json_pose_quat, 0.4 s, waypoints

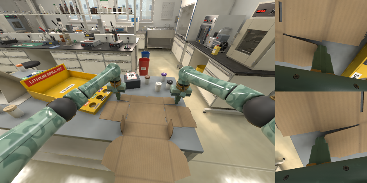R 641 -201 864, 0 0 -100, -1 100 0, 0. L 637 189 865, 0 -1 -100, 0 100 -1, 0. Base. Head 6 39. Camera 186 9 1304, 77 8 -63, 11 -99 0
{"right": {"position": [0.641, -0.201, 0.864], "rotation": [0.000, -0.004, 1.000, -0.001], "gripper": 0.000}, "left": {"position": [0.637, 0.189, 0.865], "rotation": [0.002, 0.002, 1.000, -0.003], "gripper": 0.000}, "base": [0.000, 0.000, 0.000], "head": [0.105, 0.680]}

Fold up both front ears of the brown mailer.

{"right": {"position": [0.641, -0.191, 0.889], "rotation": [0.001, -0.005, 1.000, 0.000]}, "left": {"position": [0.637, 0.178, 0.890], "rotation": [0.003, 0.003, 1.000, -0.004]}, "head": [0.103, 0.680]}
